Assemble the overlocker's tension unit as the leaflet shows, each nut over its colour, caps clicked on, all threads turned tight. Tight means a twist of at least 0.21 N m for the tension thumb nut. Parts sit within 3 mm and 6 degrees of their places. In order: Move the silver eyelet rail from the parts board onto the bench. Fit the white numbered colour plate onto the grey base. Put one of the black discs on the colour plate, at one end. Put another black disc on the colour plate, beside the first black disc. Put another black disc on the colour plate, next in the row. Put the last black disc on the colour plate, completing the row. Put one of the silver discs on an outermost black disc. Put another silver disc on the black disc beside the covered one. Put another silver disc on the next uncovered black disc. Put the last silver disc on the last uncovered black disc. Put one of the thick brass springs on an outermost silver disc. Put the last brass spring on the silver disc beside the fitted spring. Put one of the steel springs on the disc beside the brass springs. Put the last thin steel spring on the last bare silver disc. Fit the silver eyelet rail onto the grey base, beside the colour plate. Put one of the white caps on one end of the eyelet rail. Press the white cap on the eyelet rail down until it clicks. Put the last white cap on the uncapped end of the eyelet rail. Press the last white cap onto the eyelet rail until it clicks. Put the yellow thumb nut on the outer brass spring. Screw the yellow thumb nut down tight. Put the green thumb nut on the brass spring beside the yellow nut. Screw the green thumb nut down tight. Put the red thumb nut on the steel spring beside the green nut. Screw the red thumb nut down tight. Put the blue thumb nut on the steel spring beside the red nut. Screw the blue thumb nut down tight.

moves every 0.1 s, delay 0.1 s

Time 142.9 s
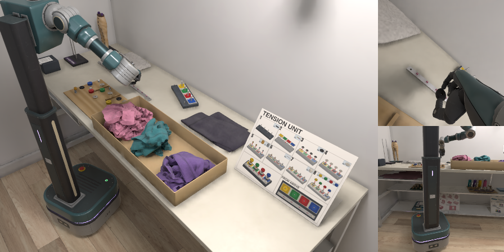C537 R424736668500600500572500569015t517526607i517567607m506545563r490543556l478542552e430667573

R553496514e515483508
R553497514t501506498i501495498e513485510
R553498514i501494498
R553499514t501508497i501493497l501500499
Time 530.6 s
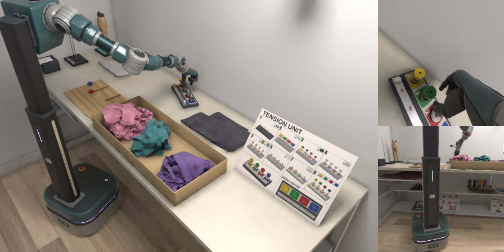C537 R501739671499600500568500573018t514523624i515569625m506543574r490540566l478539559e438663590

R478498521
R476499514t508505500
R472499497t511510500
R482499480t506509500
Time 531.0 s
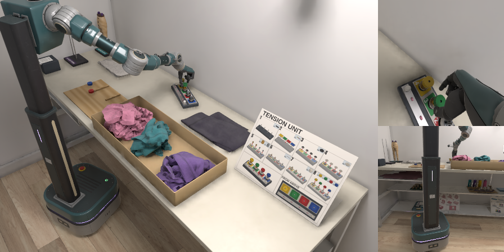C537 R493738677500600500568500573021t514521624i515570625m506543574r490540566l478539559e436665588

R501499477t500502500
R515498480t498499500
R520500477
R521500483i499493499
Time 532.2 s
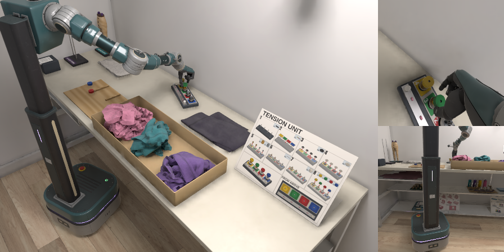C537 R494738677500600500568500573022t514520625i515569625m506543574r490540566l478539559e437664590

Rt501503500
Rt498500500
Rt497498500
hold
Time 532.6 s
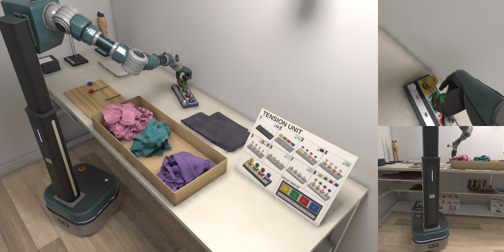C537 R492739675500600500568500573016t517525624i515570625m506543574r490540566l478539559e437664588

R494499497
R487499492
R491499487
R505499486
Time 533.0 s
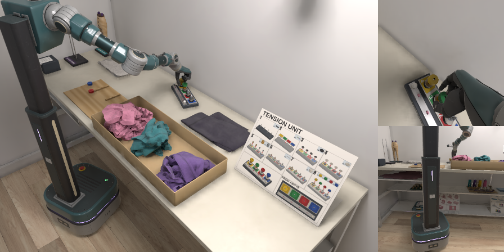C537 R489739673500600500568500573018t515524624i515570625m506543574r490540566l478539559e437662584

R517499484
R521500477
R522500483
R524500502i499490499
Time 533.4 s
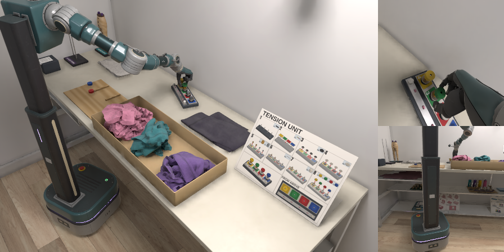C537 R496739667500600500568500573021t515524624i515576626m506543574r490540566l478539559e438660583

R514499521i500496499
R495499524i500499500
R481499520i500501500
R478498520
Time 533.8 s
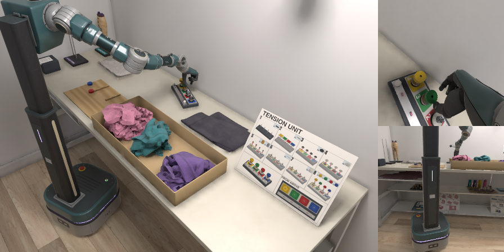C537 R500739672500600499568501573020t509522624i515569625m506543574r490540566l478539559e438663590

R476498514t509505500
R472499497t511510500
R482499481t507509499
R501499477t501502500
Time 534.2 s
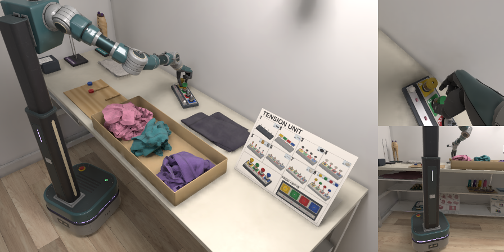C537 R490739675500600500568500573018t516524624i515570625m506543574r490540566l478539559e437663585

R515498480t498499500
R519500477
R522501483i499494499
R524500503i499490499
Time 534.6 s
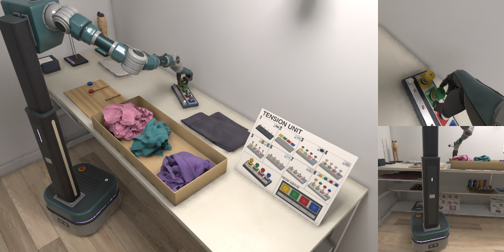C537 R496739667500600500568500573021t516524624i515576626m506543574r490540566l478539559e438660583

R514498521
R495498524i500499500e501505519
R481499519
R478499520
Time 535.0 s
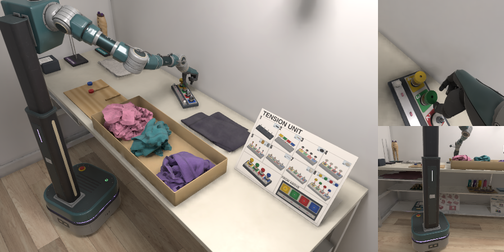C537 R500739672500600499568501573020t509522624i515569625m506543574r490540566l478539559e438662590

R475499514t509504500i500501500
R472499497t512510500
R482499481t508510499
R501499477t501502500
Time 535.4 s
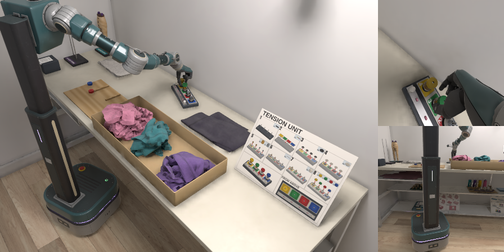C537 R490739675500600500568500573018t517524624i515570625m506543574r490540566l478539559e437662585

R515499480t498499500
R519500477i499498500
R523500482
R526501501i499491499
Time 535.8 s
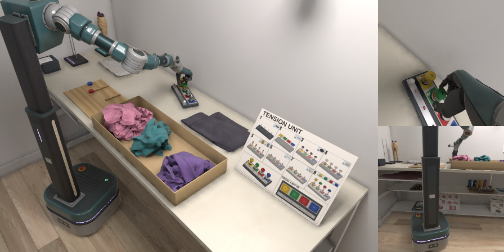C537 R495739668500600500568500574021t516524624i515577626m506543574r490540566l478539559e438659583

R515499520
R495498524i500499500
R481498520
R477498521
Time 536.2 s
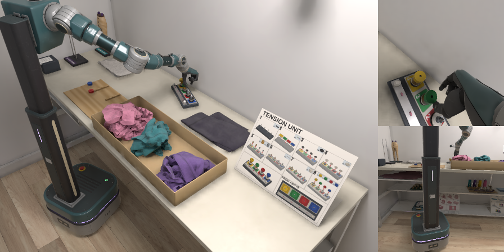C537 R500739672500600499568501573019t509523624i515569625m506543574r490540566l478539559e438662590

R478499517t510499501i500502500
R479498506
R486498494t518505501
R503499484
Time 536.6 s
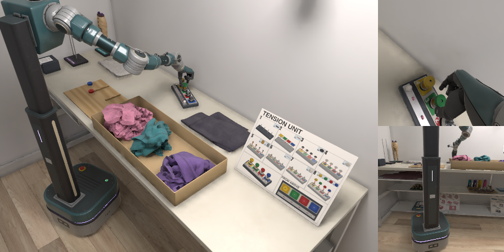C537 R493739676500600500568500573023t514520624i515571626m506543574r490540566l478539559e437663589

R510500485t500501500
Rt497500500
R500499498
R498498500t498500500
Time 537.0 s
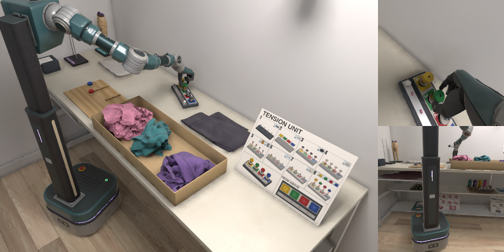C537 R495739672500600500568500573021t516522624i515571626m506543574r490540566l478539559e438662587

Rt499505500i500495500
hold
Ri500494500
Rt500501500i500498500
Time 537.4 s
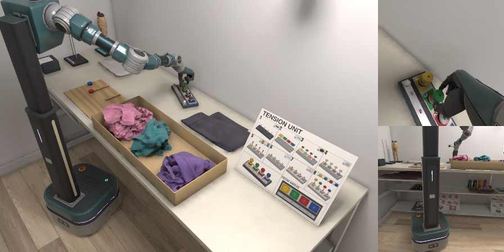C537 R495739672500600500568500573017t515524625i515568626m506543574r490540566l478539559e438662587

Rt501514497i502486496m500500499r500500499l500500499
Rt502527491i504474490m500500497r500500497l501500497
Rt504535486i506467485
Rt503534486m500500497r500500497l501501497
Rt503535486i506467485m500500497r500500497l501501497
Rm500500497
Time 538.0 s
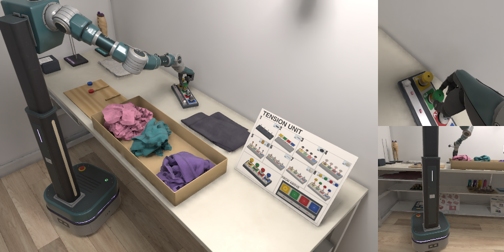C537 R495739672500600500568500573014t515527624i515566625m507544571r490540562l479540556e438662587

Rt503534486m500500497r500500497l500500498
Rt503532488i505469487m500500497r500500497l500500498
Rt503530489i505470488m500500497l500500498
R498499500500506500500t503529490i504472489m500500497r500501498l500501498
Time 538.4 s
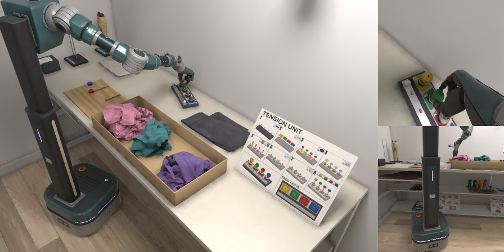C537 R495739672500600500568500573014t515527624i516566625m507544567r490540559l479540553e438662587

R498499499500517500500t503528490m500500497
R498499499500526500500t503527490i505474490m500501498r499501499
R498499499500530499500t504526491r499501499l500501499
R499499499500530499500t507526491m500501499e494513514
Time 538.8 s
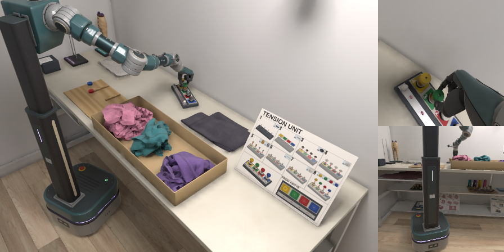C537 R495739672499600500584500554014t511527624i519566626m507544563r490541557l479541552e435666588

R499499499500530499500t509529489i501470487r500501499
R499499499499530500500t512531488i501469486r500502499
R499499499499531500500t513533487i501468486
R499499498499526500500t514532487i504469486
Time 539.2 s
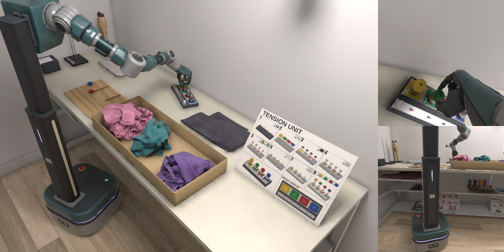C537 R495739672500600500599500515014t509527624i516566625m507545563r490543556l478542551e433671596

R498499499500518500500t514531488i504471488
R498499499500513500500t515530489i504472489
R498499500500511500500i503473489
R498499500499510500500i503472489
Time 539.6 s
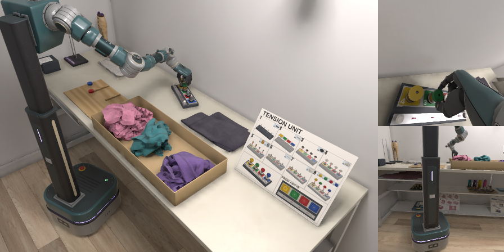C537 R495739671500600501599500490014t510527624i515566625m507545563r490543556l478542551e431674601

R498499500499510500500t514529489i505474490
R498499500500511500500t514528490i504475491
R498499500500511500500t515527491i504477492
R498499500500511499500i503476491
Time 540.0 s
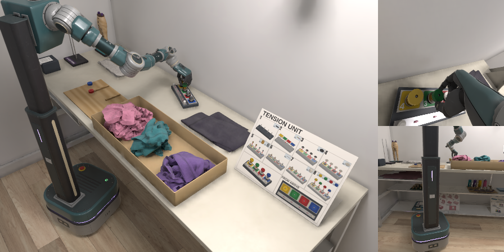C537 R495739671500600500597500476014t511527624i515566625m507545563r490543556l478542551e430675605

R498499500500511499500i504477492
R499499500500497500500
hold
Rt516526491
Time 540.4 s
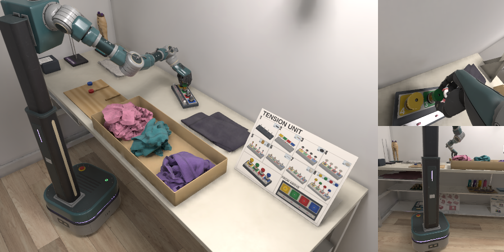C537 R495739671500600500596500473014t511526624i517566625m507545563r490543556l478542551e430675605

hold
hold
Rt509515496i501487496
Rt500501500i500499500
Rt500499500i500501500
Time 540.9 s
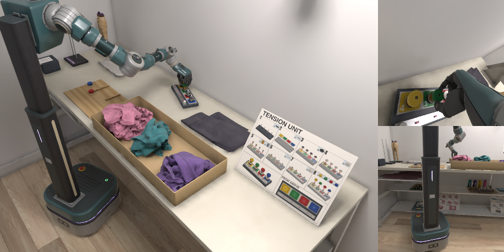C537 R495739671500600500597500474015t511525624i516566625m507545563r490543556l478542551e430675605

Rt501499500i500501500
Rt502499500i500502500
Rt501498500i500502500
Ri500502500
hold
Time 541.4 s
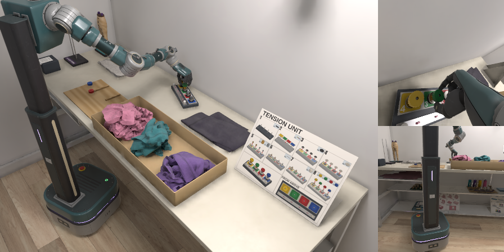C537 R495739671500600500596500474020t512523624i516570626m507545563r490543556l478542551e430675605

R497494499t502494500i500505500m500499505r500500503l500499501
R495485500i499505500m500498507r500498506l501498505
R488478500500497500500t502496500m500499508r500499504l500499504
R475478500500492500500t502499500i499502500m500500506r500498505l500499503
R461482500500487500500m500500504r500499504l501498503
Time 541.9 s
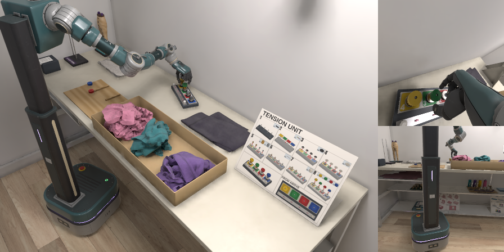C537 R492733672500600500597500476027t514518624i515575626m507543570r490542561l478540555e431674600

R451489500500484500500m500500503r500498503l501498503
R445495501500482501500r500499503e499497471
R442499502500480501500r500500502l500500501e499496474
R442500501500480501500l500501501e498496477
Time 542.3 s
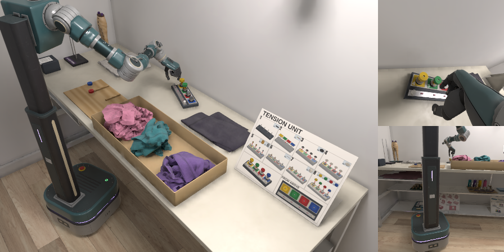C537 R473729672500600500600500499027t515518624i515576626m507543574r490540565l479538558e430673588

R441500501500480501500e496497480
R441500501500480500500l500501501e496498483
R442500501500481500500e497499486
R442500501500481501500
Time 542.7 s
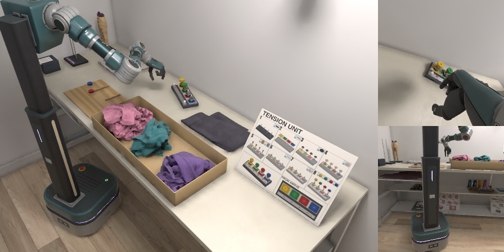C537 R449729672501600500596499527027t515518624i515576626m507543574r490540566l479539559e429673581

R442500501500481501500
R442500501500480501500
R442501501500480500500
R443502501500480500500
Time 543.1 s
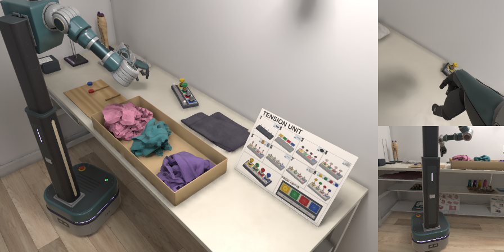C537 R426729673500600500585500552027t515518624i515576626m507543574r490540566l479539559e426675579

R443505501500481500500e492508501
R443507501500481501500e492509502
R443508501500481501500e490511503
R443509501500481501500e487513504
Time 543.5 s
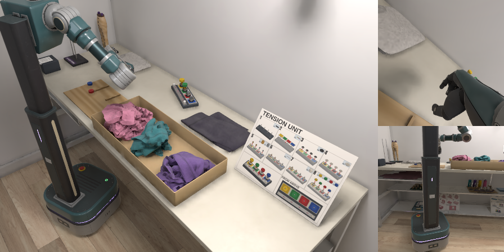C537 R403732673500600500568500573027t515518624i515576626m507543574r490540566l479539559e422679580

R443509501500481500500e486514505
R443509501500480500500e486514507
R443509501500480500500e485515508
R443510501500481501500e484515510
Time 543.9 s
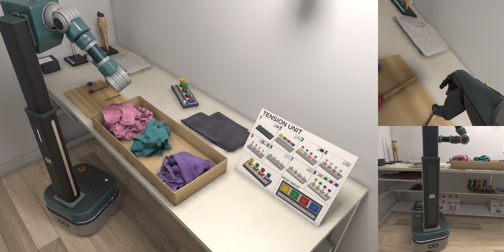C537 R380735674500600500545500589027t515518624i515576626m507543574r490540566l479539559e415686583

R443511501500481501500e484514511
R447512501500482500500e485513511
R454515500500484500500
R466517500500488501500
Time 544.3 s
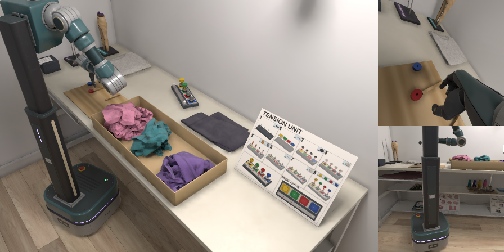C537 R358740674501600500520500598027t515518624i515576626m507543574r490540566l479539559e408692588

R481516500
R492512500
R497507499500500500500
hold
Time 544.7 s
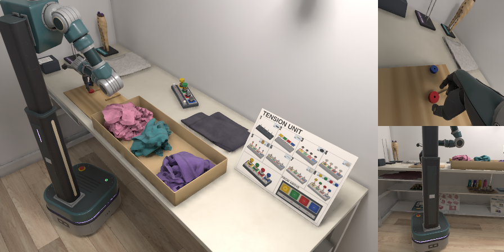C537 R351746674500600500513500599027t515518624i515576626m507543574r490540566l479539559e405694589

R499500500
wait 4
R500501500
hold
R499500500
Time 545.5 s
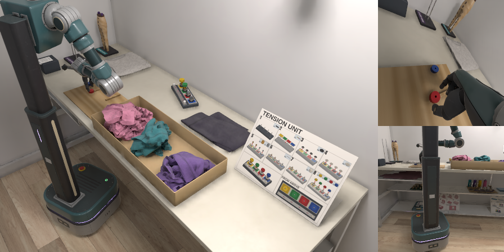C537 R351746674500600500513500599027t515518624i515576626m507543574r490540566l479539559e405693589

hold
R499500500
R499506501
R500512501
R499514501
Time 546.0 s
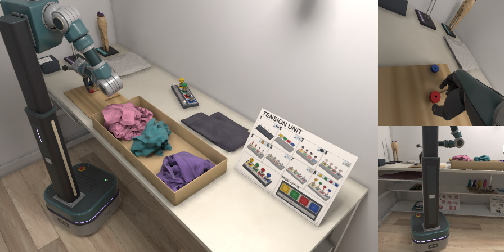C537 R351749675500600500513500599027t515518624i515576626m507543574r490540566l479539559e405694589

R499513500
R499509499
R499504499
hold
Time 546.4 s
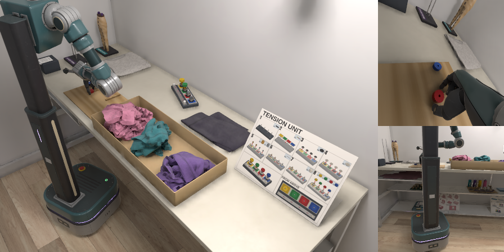C537 R351752675500600500513500599027t515518624i515575625m507543574r490540566l479539559e404694589

Rt500502500i500498500
Rt500508500i500492500
Rt500505500i500494500
Rt500505499i501493499m500500499r500500499
Rt501511498i502487497m500500497r500500497l500500498
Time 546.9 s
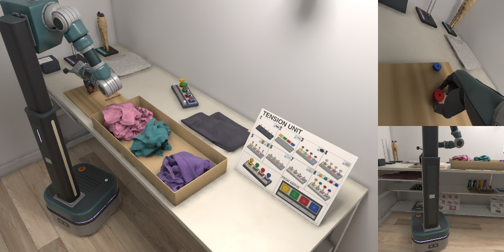C537 R351752675500600500513500599019t515523624i515571625m507543574r490540566l479539559e404694589

Rt502517496i503481495l501500497
Rt501516496m500500497r500500497
Rt501516496i502483496m500500497r500500497l501501497
Rm500500497r500500497
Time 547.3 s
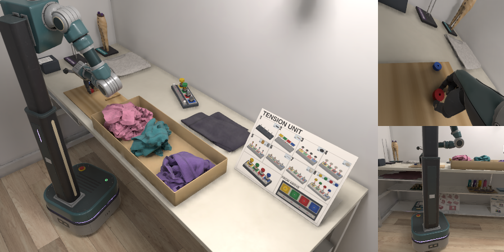C537 R351752675500600500513500599014t515527624i516568625m507543570r490540562l479539556e404694589

Rm500500497r500500497l500500498
Rm500500497r500500497l500500498
hold
Rm500500497r500501497l500501498
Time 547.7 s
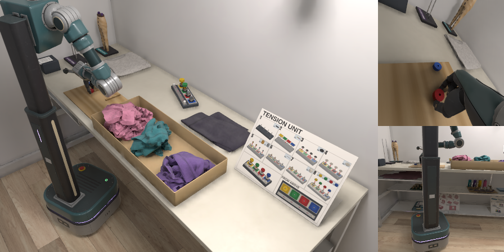C537 R351752675500600500513500599014t515526624i516567625m507543566r490540559l479540553e404694589

R499500499
R500493499
R502483499t502516496i502484495m500501498r499501499l500501499e508496501
R510474499500501500500e515492500
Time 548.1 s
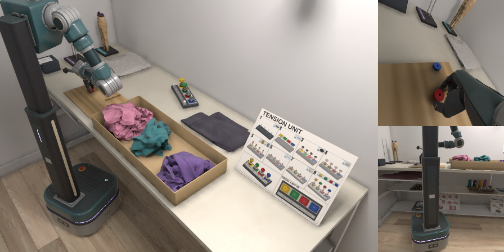C537 R351749674500600500513500599014t515526624i515567625m507544564r490541557l478541552e405694589

R520470498500502500500
R534474496500504500500m500501500r500502499
R545480495500506500500
R551486494500507500500
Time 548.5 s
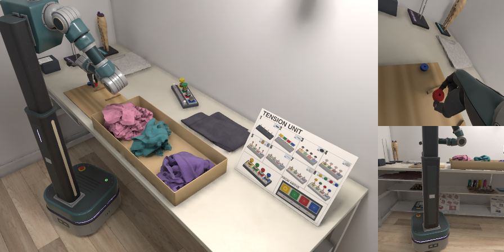C537 R364739673500600500518500598015t515526624i515567625m507545563r490543556l478542551e415687585

R552489494500507500500
R553491494500507499500e531466484
R553491494500507499500
R553490494500506499500
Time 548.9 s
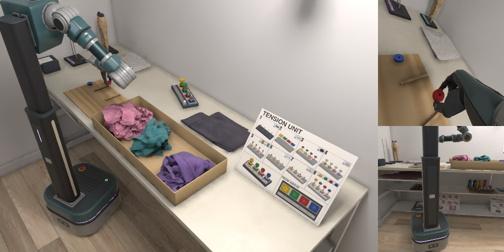C537 R387735671500600500527500596015t515526624i515567625m507545563r490543556l478542551e427674579

R553490494500506500500
R553491494500507500500
R553491494500507500500
R553493493500507499500
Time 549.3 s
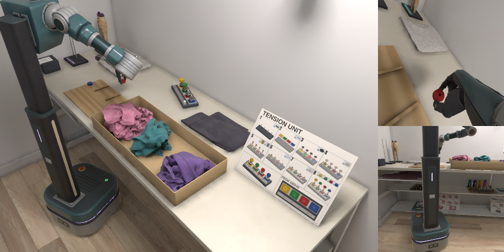C537 R409731668499600500536500593015t515526624i515567625m507545563r490543556l478542551e435659573

R553495493500507499500
R553497493500507500500
R554498494500506500500
R554499493500506499500
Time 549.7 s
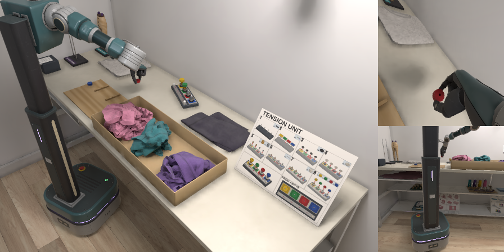C537 R431730665500600500545500589015t515526624i515567625m507545563r490543556l478542551e439647570

R553499494500507499500
R553499493500507500500
R553499493500507500500
R554499493500507499500
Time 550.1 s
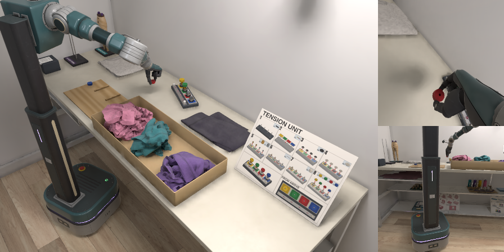C537 R454730663500600500553501585015t515526624i515567625m507545563r490543556l478542551e441641569

R553499494501507499500
R553499493501507500500
R553499493500507500500e504499509
R553499493500506499500
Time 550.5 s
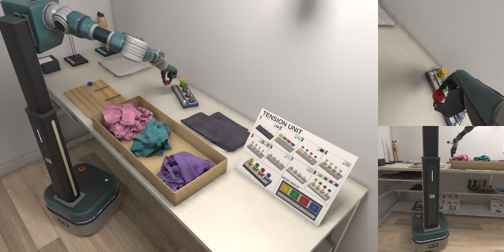C537 R476730660499600500561500579015t515526624i515567625m507545563r490543556l478542551e442640571

R552500494500506499500
R547503494500506499500
R539505495500505499500
R525508496500503499500
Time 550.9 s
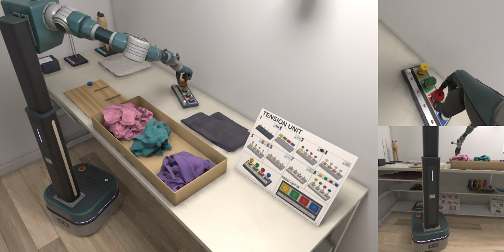C537 R497731658500600500567500574015t515526624i515567625m507545563r490543556l478542551e443644576

R513509497
R504506499
hold
hold
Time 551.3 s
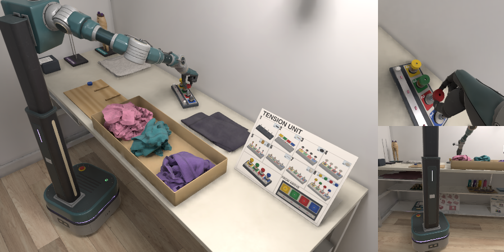C537 R501734658500600500568500573015t515526624i515567625m507545563r490543556l478542551e443646579

hold
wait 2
R497498499
R497498498
hold
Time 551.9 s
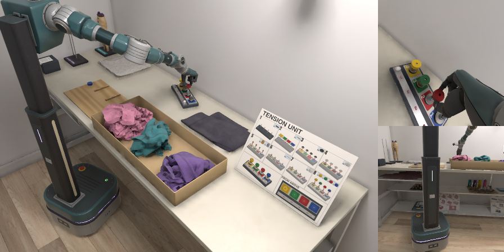C537 R500734657500600500568500573015t515526624i515567625m507545563r490543556l478542551e443646578

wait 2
R498500500
R498502501
R498503501
R498503501
